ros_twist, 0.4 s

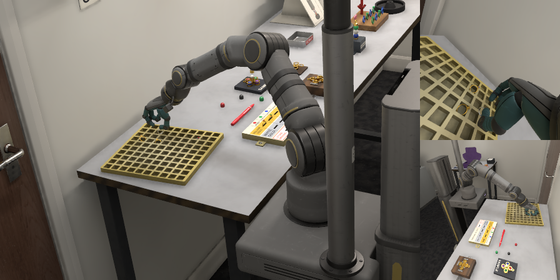R 627 -194 888, 8 1 -100, 99 -8 8, 9, tips 15 24 91, 15 54 92, 6 37 62. Base. Camera -466 1201 1844, 48 -72 -50, -86 -49 -11

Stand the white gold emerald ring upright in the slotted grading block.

twist: {linear: {x: 0.042, y: 0.023, z: -0.004}, angular: {x: 0.00, y: 0.07, z: -0.01}}
gripper: {position: 0.009}
thumb: {thumb_x: 0.000, thumb_y: 0.000, thumb_z: 0.000}
index: {index_x: 0.000, index_y: 0.000, index_z: 0.000}
middle: {middle_x: 0.000, middle_y: 0.000, middle_z: 0.000}
cmd_vel: {linear: {x: 0.000, y: 0.000}, angular: {z: 0.000}}
